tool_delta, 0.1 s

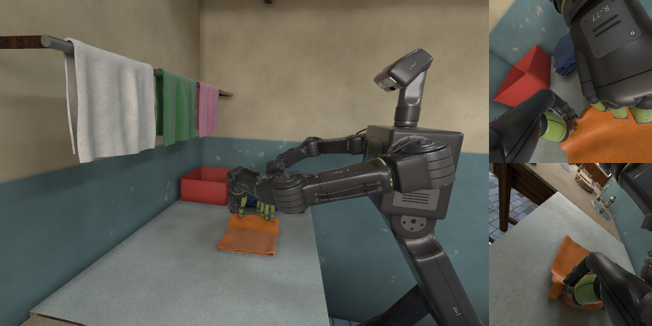R 126 428 936, 0 100 1, -34 1 -94, 1, tips 14 35 125, 21 50 126, 4 52 126, -13 48 122, -28 49 109. L 2 430 966, 0 100 0, -2 0 -100, 1, tips 15 -39 124, 22 -55 127, 3 -56 126, -12 -48 122, -28 -49 109. Base. Camera 487, 1 21 98, 100 -4 0

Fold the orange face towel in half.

R501512485503501500499t505540480i498478489m501489494r500499499l500500500 L497513485503501500499t505466481i497523489m501511495r500500500l500500500 B500500500
